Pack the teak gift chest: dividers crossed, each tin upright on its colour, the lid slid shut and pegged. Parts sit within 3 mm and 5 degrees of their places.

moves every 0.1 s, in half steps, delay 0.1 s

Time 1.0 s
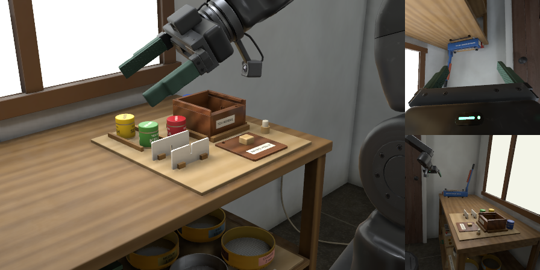C520 R478540409420552470540507409110e558441371

hold
B501497500
B504490500
B509479500
B513469500
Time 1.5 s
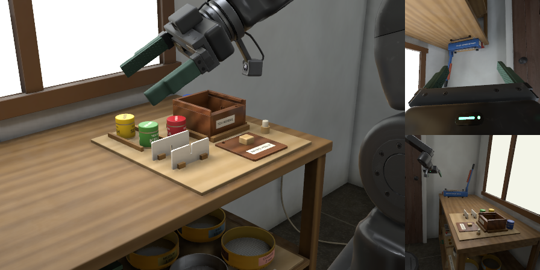C520 R478540410420552470540508409110e558441372

B517460500
B520452500
R500500502 B523446500
B524442500
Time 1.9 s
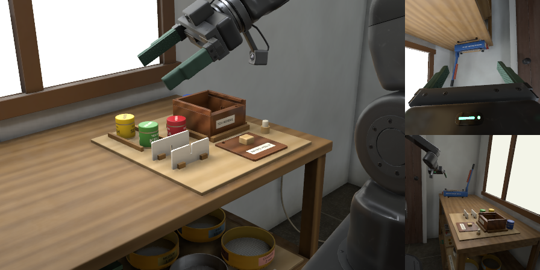C520 R483540431420552470540508409110e562441390

B525440500
B525438501
B525439500
B523443498
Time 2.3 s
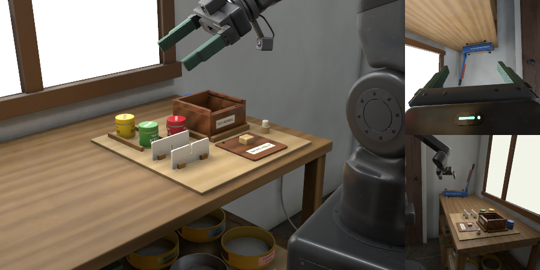C520 R489539457420552470540508409110e569441417

B522449499
B519456500
B515464501
B511473500
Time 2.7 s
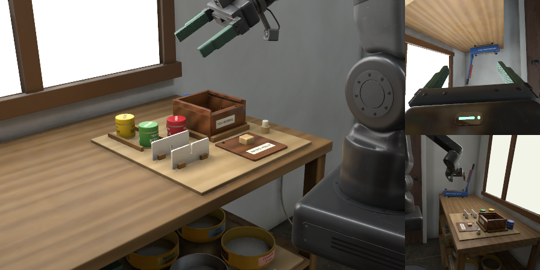C520 R494540480420552470540507408110e574441443

B508483500
B504493500
hold
hold
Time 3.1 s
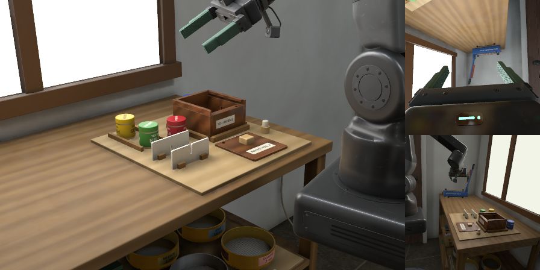C520 R496540489420552470540507409110e576441452

hold
hold
hold
hold
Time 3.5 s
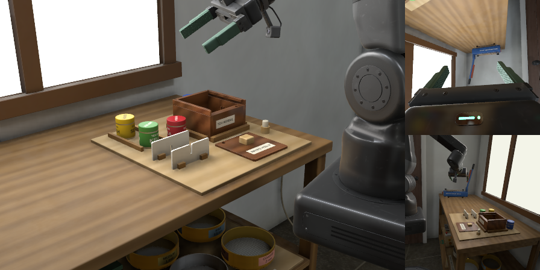C520 R496540488420552470540508409110e576441451

hold
R502508502e504506490
R502522502e504520490
R502538502e504534490
R502548502e502542494
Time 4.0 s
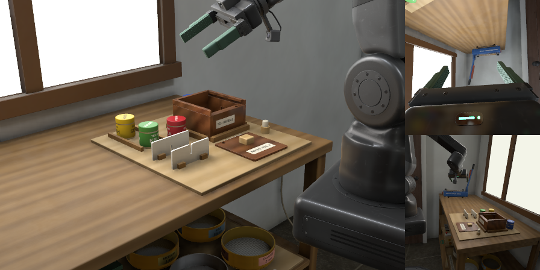C520 R496542488420552470540508409110e576443452

R502554502e498542498
R502552502e500540496
R502544502e504540490
R502542502e504540490
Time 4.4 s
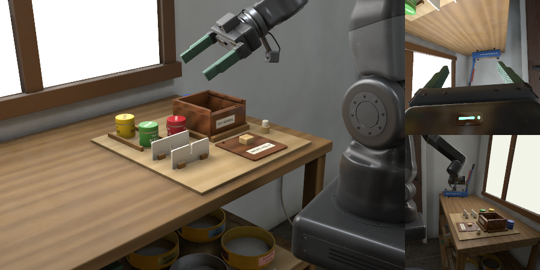C520 R496554488420552470540508409110e575452453

R502540502e506540488
R502540502e506540488
R502542502e504540490
R502540502e506540488
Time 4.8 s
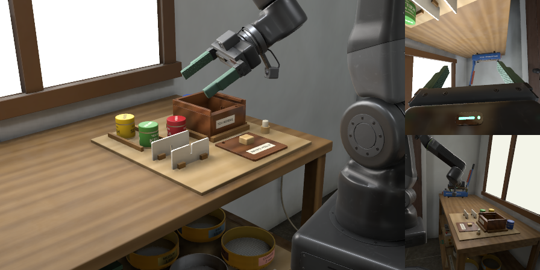C520 R496563488420552470540508409110e575462453

R502528502e512538480
R502512502e510522480
hold
R502504502
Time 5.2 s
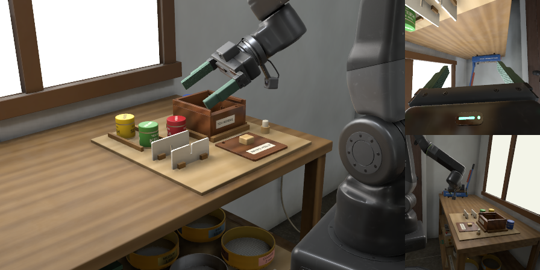C520 R496567488420552470540508409110e576469451

hold
hold
R506508516516498482500
R510512532532496464500
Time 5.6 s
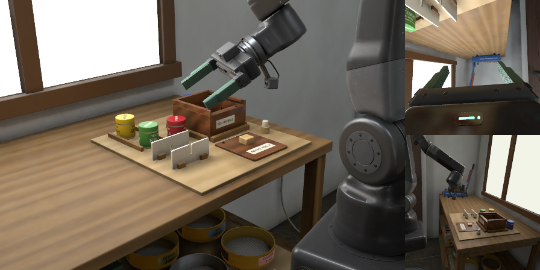C520 R496568488421554470540508409110e576469451

R512512544544496450500
R514512554550494442500
R514508560552492438500
R516506562552490436500
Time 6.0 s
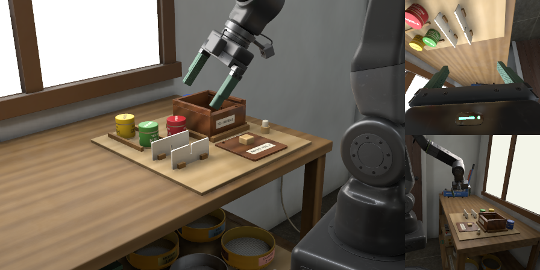C520 R499570498450586490550519416110e579468445

R518504560550490434500
R518502558546490436500
R516500550538492446500
R514500538528494458500
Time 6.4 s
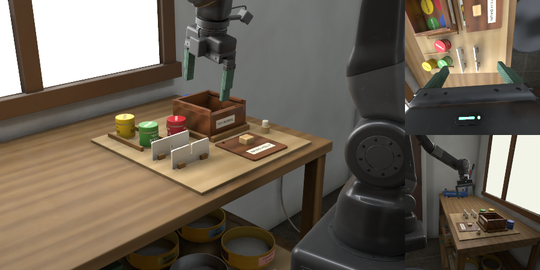C520 R503570510495598520566519427110e572469449

R510500522516496476500
hold
hold
hold
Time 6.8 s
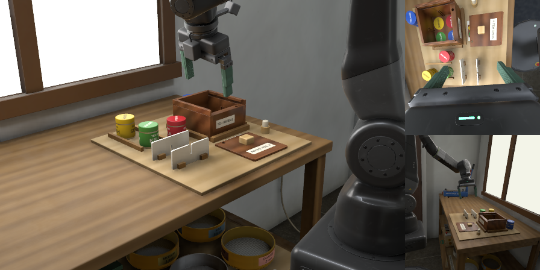C520 R504569514509595530570515430110e566470451

hold
hold
R504504502
R506506502
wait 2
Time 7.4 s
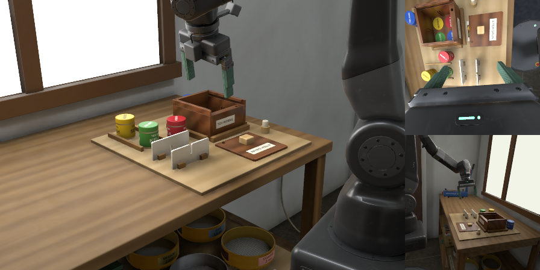C520 R504570514509595530570515430110e566470451

hold
R484492490494500496460
R468488478490502490460
R460514470490502486460
R460546470488502486500
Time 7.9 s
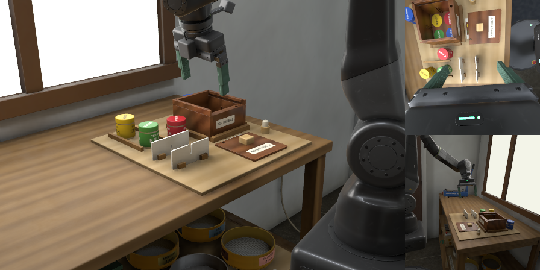C520 R501568511512596526570510429110e563470452

R470570480492502490460
R484584490494500496460
R496590496496500498471
R500588498
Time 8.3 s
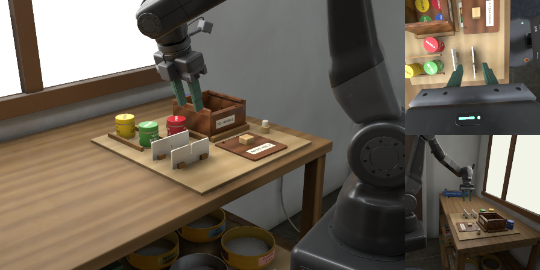C520 R494582506520596520570501428032e548474456

R500572498
R502552500
R504528500
R502510502
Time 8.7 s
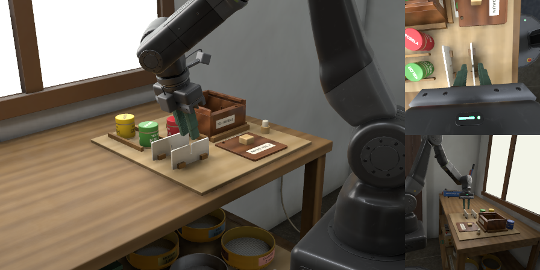C520 R493597506521596519570499428024e539478460

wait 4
R502500500
hold
hold
hold
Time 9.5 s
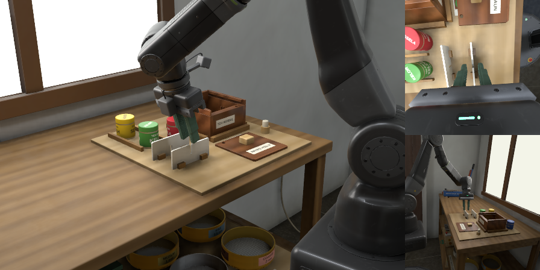C520 R493598506520596520570500428024e538478460

R504514502
R506526502
R506530502
R504528500
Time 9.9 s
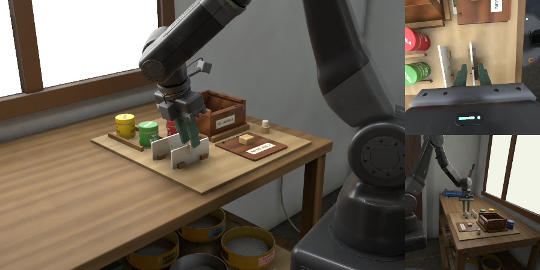C520 R494602506521596519570500428024e536479461

R502518500
hold
hold
R502500502500498500476
hold
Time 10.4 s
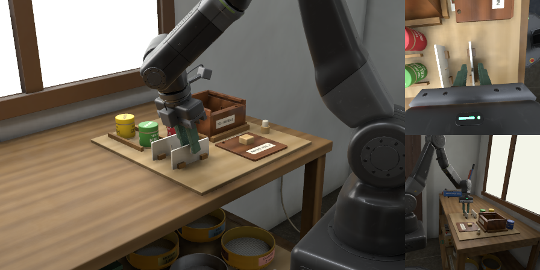C520 R494605506521596520570500428024e534481461

hold
hold
hold
hold
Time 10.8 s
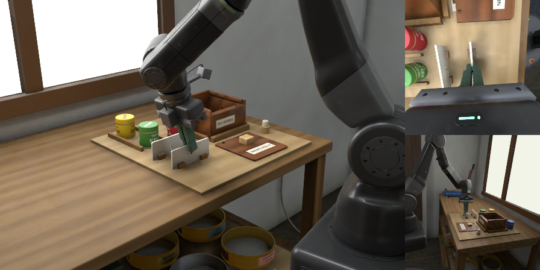C520 R494605506521596520570500429003e534481461

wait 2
R504474500
R504446502
R504424510
R506416522
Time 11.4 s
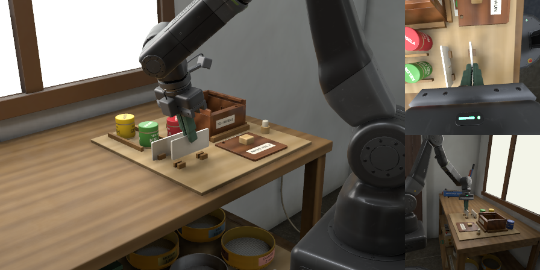C520 R494597506520596520570500429003e538478460

R510420542500502500500
R512434564
R514456584
R516476594
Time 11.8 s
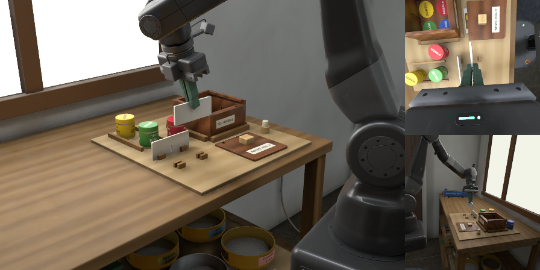C520 R496580517520596519570500428003e547475460

R518492598
R518500598
R518502598
R520502598
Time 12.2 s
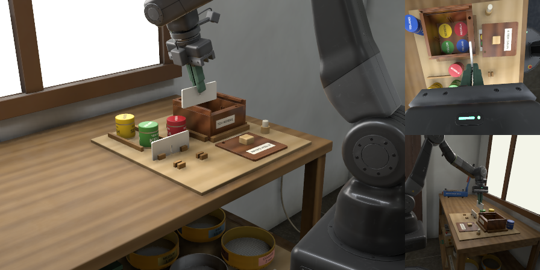C520 R499578538521596519570499428003e545478469

R520502598
R518502594
R514512574
R510522550
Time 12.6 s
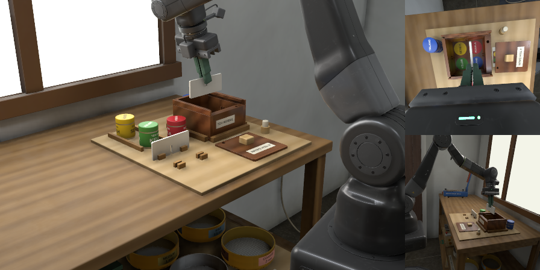C520 R503579559521596519570499428003e541483481

R506516524
hold
hold
R502502500
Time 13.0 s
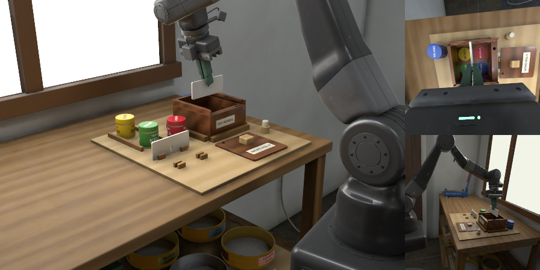C520 R504581563521596520570500428003e540485485

hold
hold
hold
R504508502
R504518504
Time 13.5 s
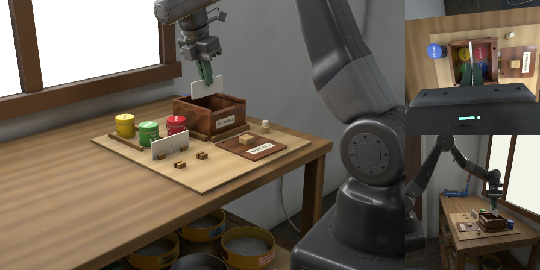C520 R504581563521596520570500428003e540485485

R504528504
R504534502
R504538500
R504538498
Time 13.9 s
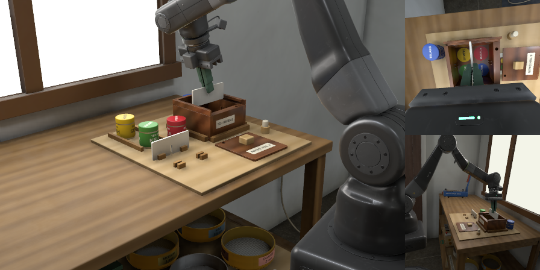C520 R504587564521596520570500428003e538487487

R502528498
R502514500
R502508502
R500504504
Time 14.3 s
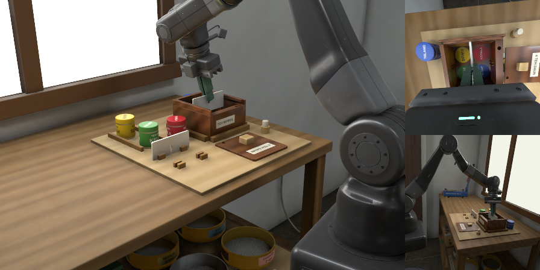C520 R504592563521596520570500428003e537488489

hold
R500502502
R500504504502502502500
hold
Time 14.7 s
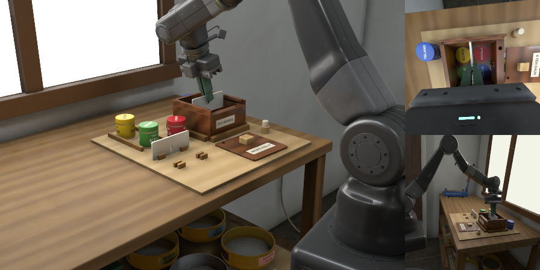C520 R504593564521596520570499428003e536489489

R502508502
R504510500500500500500
R504508498
hold
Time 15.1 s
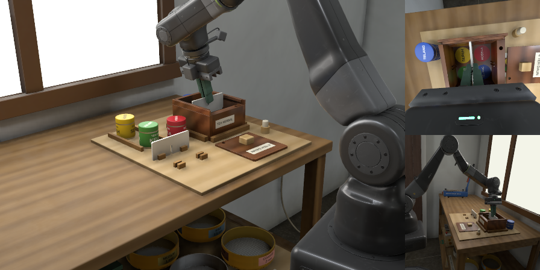C520 R504594564521596520569500428003e536489489

hold
hold
R502518502
R502536502
R502538502
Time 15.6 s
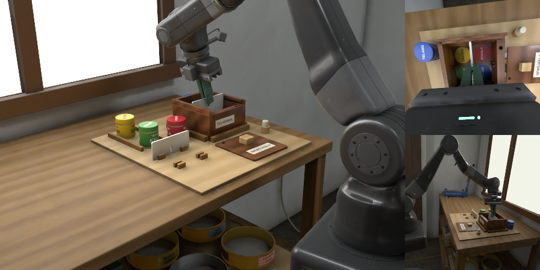C520 R504595564520596520569500428003e536489490

R502528502
R502520500
R502514500
hold
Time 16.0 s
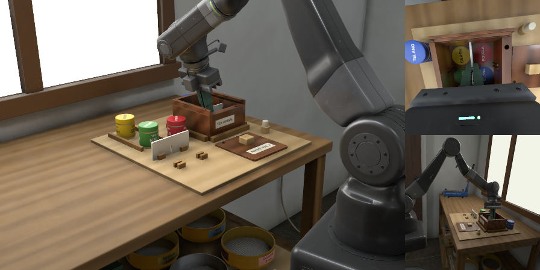C520 R504602564521596520569500428003e533492492

hold
R502502502500500500517
hold
hold
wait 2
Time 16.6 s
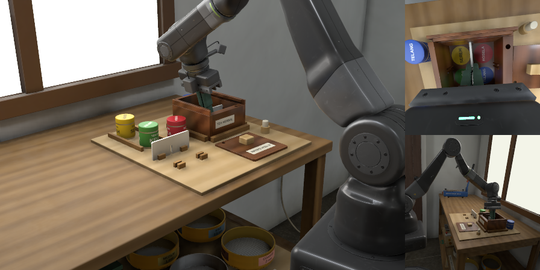C520 R504603564521596520569500428011e533492492

hold
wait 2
R502468500
R502436500
R502418498
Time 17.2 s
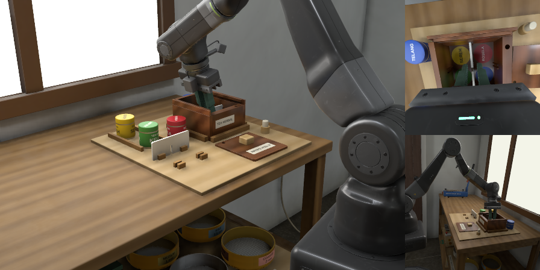C520 R504600564521596520569500428020e534491491

R498420492500500500504
R484446458
R468476422
R460494404
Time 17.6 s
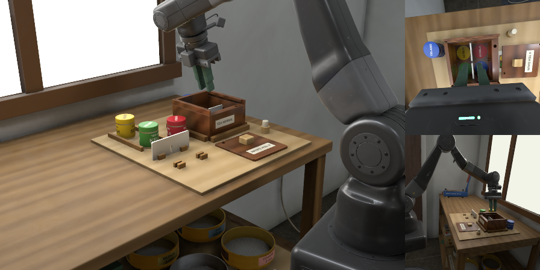C520 R502584560521596520569500428020e539485484

R460500402500500498500
R460504402
R460510404502500500500
R464532414
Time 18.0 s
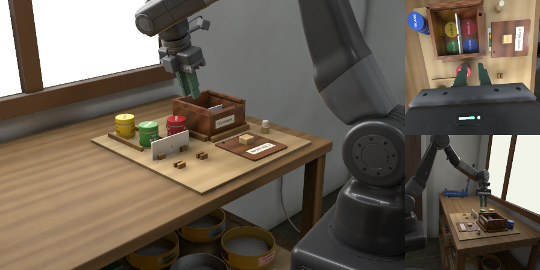C520 R492584539522595521569500428024e538481473

R472554428
R484566456
R494562482
R500538498
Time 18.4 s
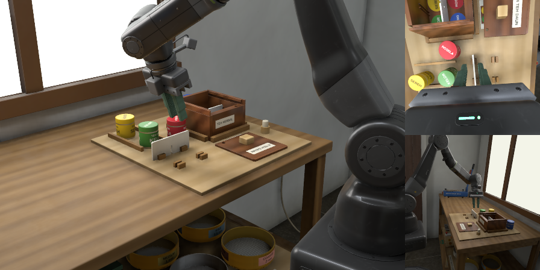C520 R486591524522595522569501428024e533483467

R502514500
hold
R502500500500500500500
R502502502
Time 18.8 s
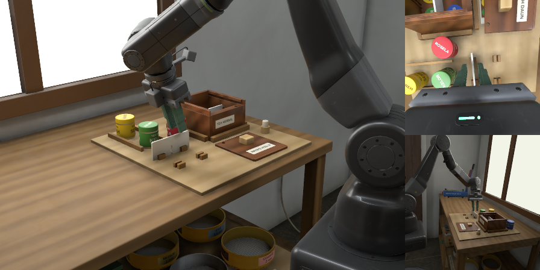C520 R485598523522595522569501428024e530484468

R502514502
R504526500
R504530500
R502528500
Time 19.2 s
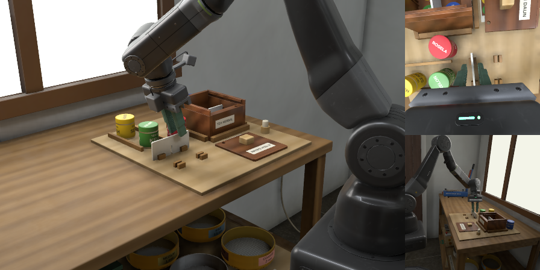C520 R486602523522595522569500428024e529485469

R502518500
hold
hold
R502500500500498500476
hold
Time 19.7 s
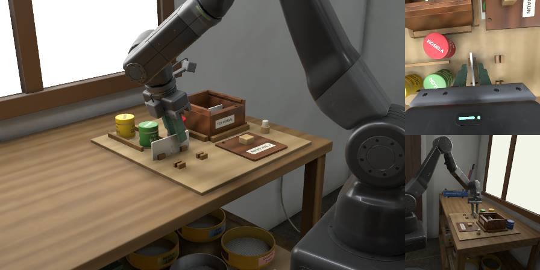C520 R486605523522595522569500428024e527486470

hold
hold
hold
hold
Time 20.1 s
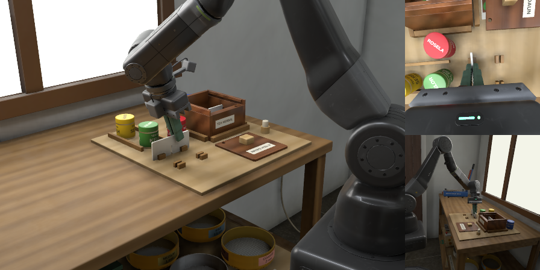C520 R485605522522595522570500429003e527486470

hold
hold
R502474502
R504446504
R506424510498492500500
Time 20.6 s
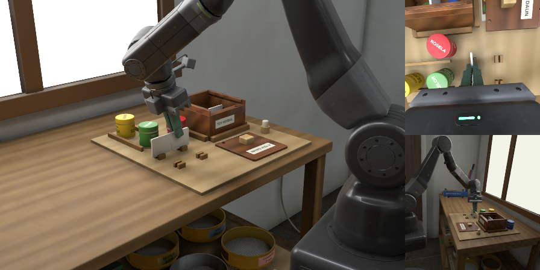C520 R485601523522595522570500428003e528486469

R508416520496480500500
R514420540492462502500
R520434558490444504500
R524458570490434504500
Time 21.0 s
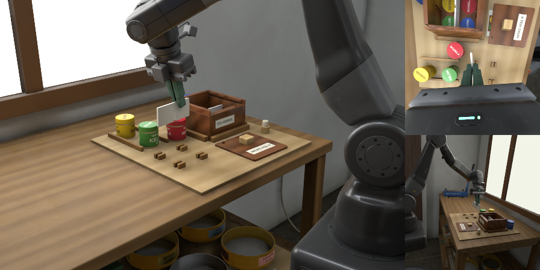C520 R487585527518596522580499441003e538480467

R524476574494428504500
R524492574496426504500
R524498574500426504500
R524500574502426504500
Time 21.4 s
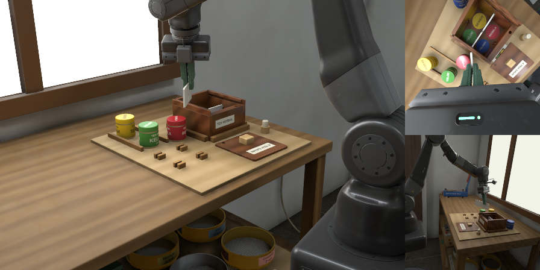C520 R492579545501598522600500496003e545478471

R524500574504424504500
R524500574508424504500
R522502572512430504500
R518512556510444504500
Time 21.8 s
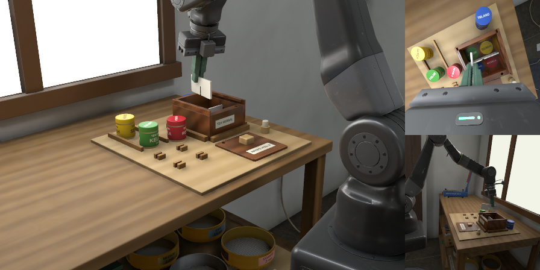C520 R497578561485596522587502549003e549479478

R514520538508460502500
R508516520506478500500
R506506508
hold
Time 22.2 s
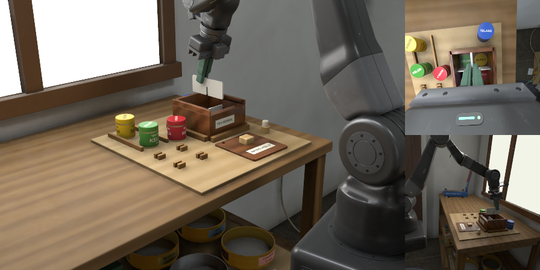C520 R499581568479595522572500570003e550481484

hold
R502508500
R500518500
R500530500
